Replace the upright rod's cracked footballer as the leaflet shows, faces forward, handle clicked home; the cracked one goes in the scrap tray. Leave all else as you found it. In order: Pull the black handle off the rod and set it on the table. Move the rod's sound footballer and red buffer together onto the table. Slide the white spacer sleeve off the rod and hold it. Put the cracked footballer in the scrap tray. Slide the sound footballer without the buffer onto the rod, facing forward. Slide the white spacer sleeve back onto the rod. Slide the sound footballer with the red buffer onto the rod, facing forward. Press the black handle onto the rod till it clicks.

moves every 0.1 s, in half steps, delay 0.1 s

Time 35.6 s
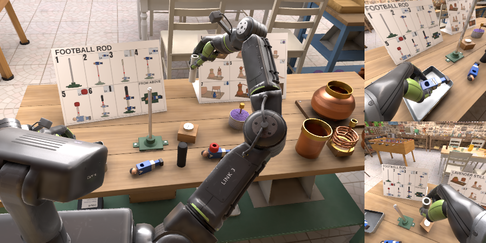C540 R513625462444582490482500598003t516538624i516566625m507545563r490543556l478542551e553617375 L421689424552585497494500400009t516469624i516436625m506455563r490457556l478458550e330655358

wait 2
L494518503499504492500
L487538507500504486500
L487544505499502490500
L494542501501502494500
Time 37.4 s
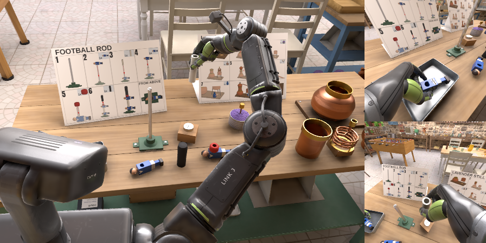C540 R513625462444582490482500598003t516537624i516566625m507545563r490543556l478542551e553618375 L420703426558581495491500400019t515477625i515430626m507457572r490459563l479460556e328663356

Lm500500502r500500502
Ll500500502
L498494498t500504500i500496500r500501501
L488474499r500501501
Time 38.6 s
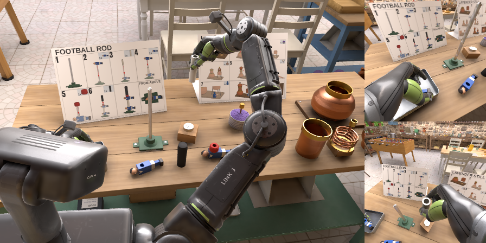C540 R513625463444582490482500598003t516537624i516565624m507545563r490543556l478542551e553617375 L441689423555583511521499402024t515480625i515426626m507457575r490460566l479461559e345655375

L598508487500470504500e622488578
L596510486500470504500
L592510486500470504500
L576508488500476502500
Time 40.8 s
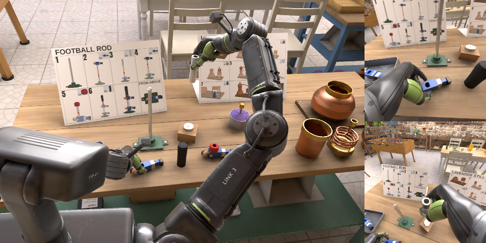C540 R513625462443582490482500598003t516537624i516565624m507545563r490543556l478542551e553617374 L477703423546585526550500413017t515476624i515430625m506457574r490460566l479461559e391660393

Li500499500l500500501
L498498498t499499501i499502501r500500501l500500501
Li500505500
Lt500496500i500505500
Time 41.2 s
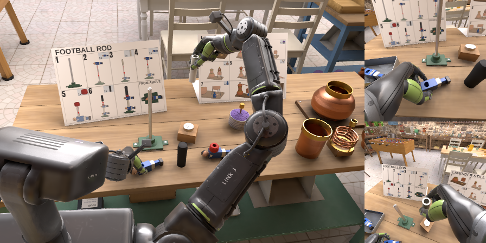C540 R513625462444582490482500598003t516537624i516565624m507545563r490543556l478542551e553617374 L477703423546585527550500413014t515474624i515433626m506457575r490460566l479461560e391660393

Lt500495500i500507500
Lt500499500i500503500
Lt501491498i502510497m500500498r500500498l500500499
Lt502482494i503518493m500500497r500500497l501500497
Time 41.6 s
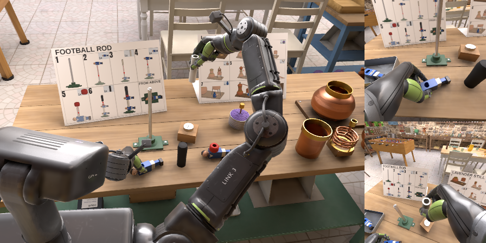C540 R513625462444582490482500598003t516537624i516565624m507545563r490543556l478542551e553617374 L477703424546585527550500413011t515472625i515436626m506457575r490460566l479461560e391660393

Lt502476492i503522491m500500497r500500497
Lt502477492i503521492m500500497r500500497l501500497
Lt502477492i504522492m500500497r500500497
Lm500500497r500500497l500500498
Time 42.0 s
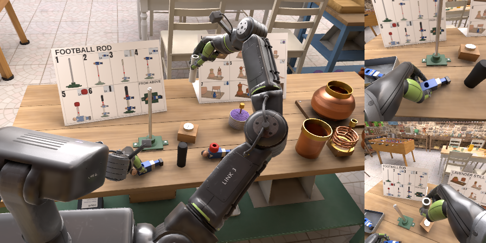C540 R513625462444582490482500598003t516537624i516565624m507545563r490543556l478542551e553617374 L477703424546585527550500413009t515471624i515437625m507457571r490460562l479461556e391660393

Lm500500497r500500497l500500498
hold
L498482500m500500497r500499497l500499498
L498458500
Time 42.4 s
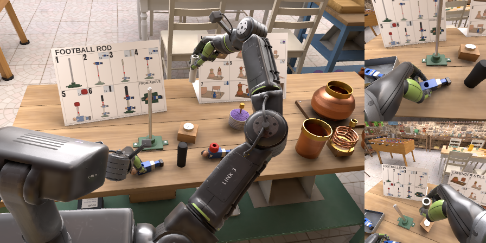C540 R513625462444582490482500598003t516537624i516565624m507545563r490543556l478542551e553617374 L477703423546585526550500413008t514470624i516437626m507456567r490460559l479461554e391659393

L500432504500502500500i503523491m500500497l500499498e496460500
L501412510500506500500t504478493r499499499e494450499
L500400518500508498500e490450497
L499402526500510498500m500499498r500499499l500499499e490452495
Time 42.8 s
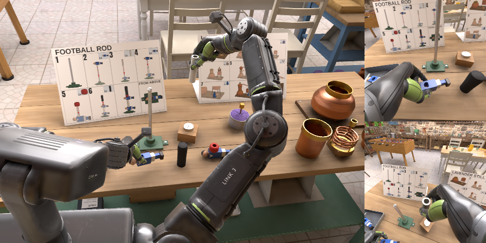C540 R513625462443582490482500598003t516537624i516565624m507545563r490543556l478542551e553617374 L477687425546585525547500412009t514470624i515437625m507456564r490459557l478459552e389650392

L501404530500512500500e495454493
L503400530502512500500e499452492
L501402530502512500500r499499499
L501402530500512498500
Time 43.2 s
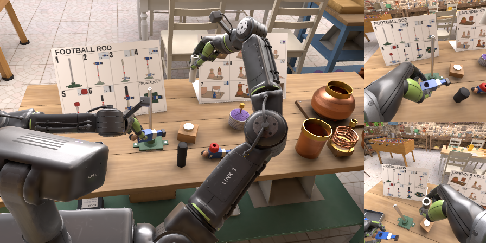C540 R513625462444582490482500598003t516537624i516565624m507545563r490543556l478542551e553618375 L478666432548585521540500408009t515470624i515437625m507455562r490458556l478459551e389640391

L501402530500512498500
L501402530502512498500
L501402530502512498500e519456488
L501404530502512500500e526450485
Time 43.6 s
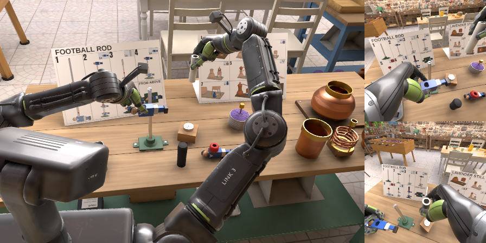C540 R513625462444582490482500598003t516537624i516565624m507545563r490543556l478542551e553617374 L478645439551585516530500405009t515470624i515437625m507455562r489457556l478459551e391631388

L503418543502512500500e530446479
L505440563500514500500e541450478
L502468569500512498500e544468485
L502500559502506498500e533490492
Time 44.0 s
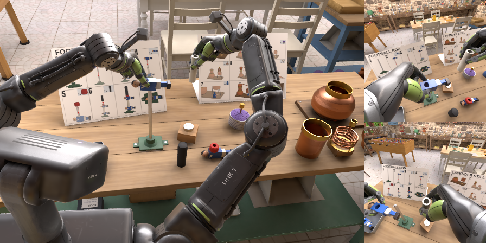C540 R513625462443582490482500598003t516537624i516565624m507545563r490543556l478542551e553617374 L480629450551585510520499402009t515470624i515437625m507455562r489457556l478459551e400621384

L500522538502504498500e516502500
L498528516e500502502
L496524504e494500501
L496512498e498496500
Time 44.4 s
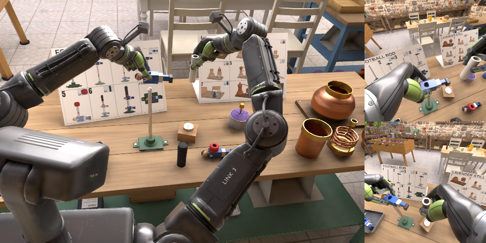C540 R513625463444582490482500598003t516537624i516565624m507545563r490543556l478542551e553617374 L480634457552585509517500402009t515470624i515437625m507455562r489457556l478459551e400621384

L498502498e502496498
L498500498
hold
hold
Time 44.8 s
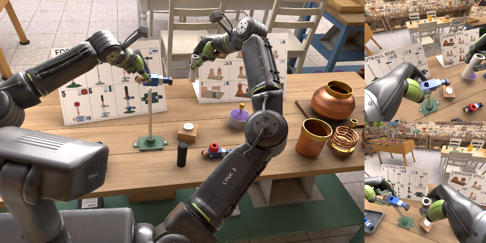C540 R513625462444582490482500598003t516537624i516565624m507545563r490543556l478542551e553617374 L480635458552585509518500402009t515470624i515437625m507455562r489457556l478459551e400620384

hold
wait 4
L496498496
hold
hold
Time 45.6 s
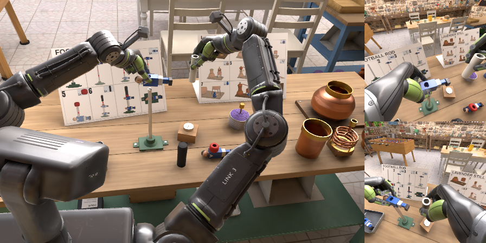C540 R513625462444582490482500598003t516537624i516565624m507545563r490543556l478542551e553617374 L480635457552585509518500402009t515470624i515437625m507455562r489457556l478459551e400620384

hold
L498500496500500498500
L501504494501498492500
L501506492501496488500
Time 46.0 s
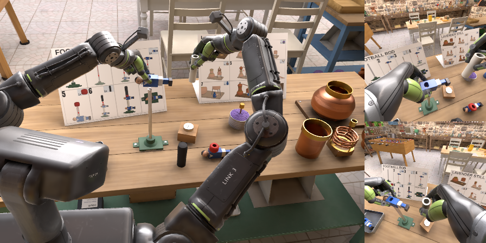C540 R513625462443582490482500598003t516537624i516565624m507545563r490543556l478542551e553617374 L480636457554583510518500402009t515470624i515437625m507455562r489457556l478459551e398621384

L499506492499498488500
L499508494
L498508498
L498508498
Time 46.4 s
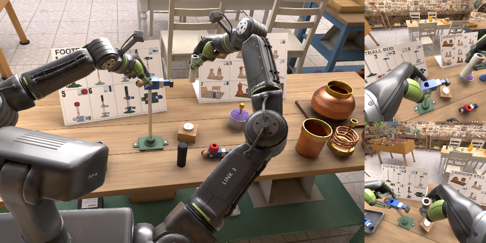C540 R513625462444582490482500598003t516537624i516565624m507545563r490543556l478542551e553617374 L481638457558580510519499402009t515470624i515437625m507455562r489457556l478459551e395622385

L498510498
L498510498
L498506496
hold
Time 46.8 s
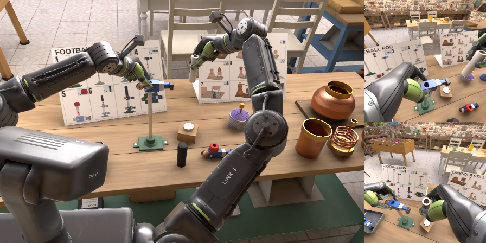C540 R513625463444582490482500598003t516537624i516565624m507545563r490543556l478542551e553617374 L481641457559580510519499402009t515470624i515437625m507455562r489457556l478459551e394623386

hold
L498524496
L498552496
L496570496e485526510
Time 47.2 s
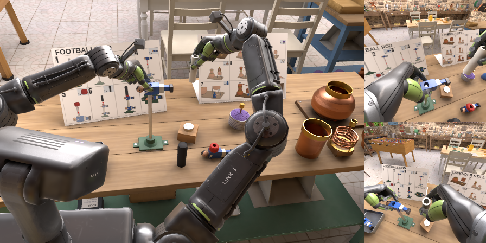C540 R513625462443582490482500598003t516537624i516565624m507545563r490543556l478542551e553617374 L481647457558581510519499402009t514470624i515437625m507455562r489457556l478459551e393626387

L496578496e483526508
L498584496
L499584494
L497584494
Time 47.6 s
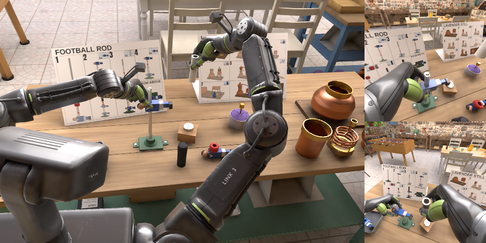C540 R513625463444582490482500598003t516537624i516565624m507545563r490543556l478542551e553617374 L481665457558580511519499402009t515470624i515436626m507455562r489457556l478459551e389633389

L499584494e497536510
L499584494e503536510
L499582494e503542510
L499572494e503538508
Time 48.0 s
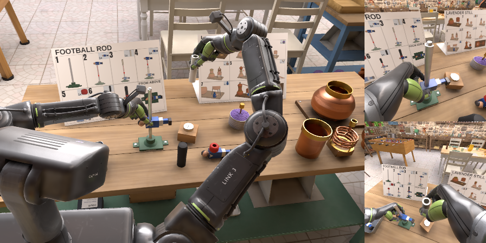C540 R513625463444582490482500598003t516537624i516565624m507545563r490543556l478542551e553617374 L481684457558580511519499402009t515469624i515436626m507455562r489457556l478459551e388641391

L499558494
L499538494
L499526494t503484495i503518494
L499514494t501495499i501507499
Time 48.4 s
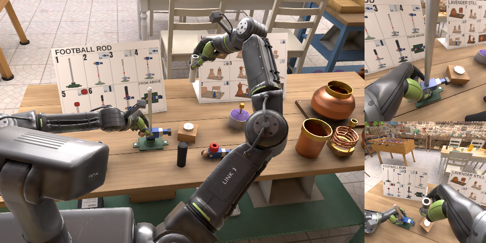C540 R513625463444582490482500598003t516537624i516565624m507545563r490543556l478542551e553617374 L481693457559580511519499402009t515469624i515435626m507455562r489457556l478459551e388646392

Lt500501500i500499500
Lt500504500i500498500
Lt500506500i500497499
Lt500507500i500497499m500501505r500500503l500500503
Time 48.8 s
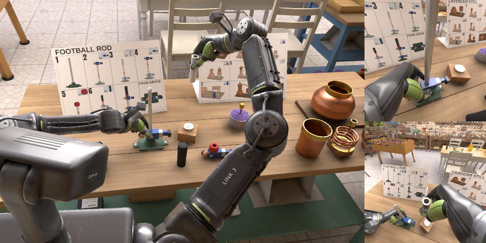C540 R513625462444582490482500598003t516537624i516565624m507545563r490543556l478542551e553617374 L481694457558580511519499402014t515473624i515431626m507455562r489457556l478459551e388647392

Lt500504500i500497499m500502507r500501504l500501503
Lm500502507r500502507l501502506
L498496498i500500501m499500506r500501504l501501503
Li500501500m499499505r500500503l500500503
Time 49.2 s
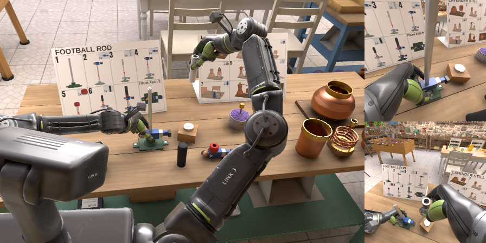C540 R513625462444582490482500598003t516537624i516565624m507545563r490543556l478542551e553617374 L481694456558580511519499402019t515476624i515428625m506458571r490459562l478460556e388647392

Lm500500502r500500502l500500502
Lm500499502
Lr500500502
Ll501500501
hold
Lr500501501
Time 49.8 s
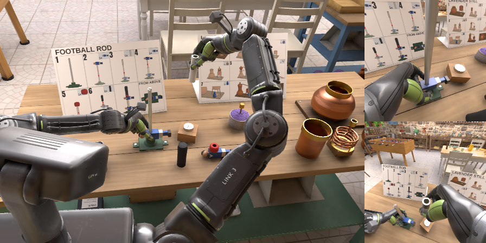C540 R513625462444582490482500598003t516537624i516565624m507545563r490543556l478542551e553617374 L481694456558580511519499402019t515477624i515429625m506456574r490459566l479460559e388647392

L498496500l500501501
hold
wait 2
R471494493 L484472496t500505500i500496500
R441490485 L471444493
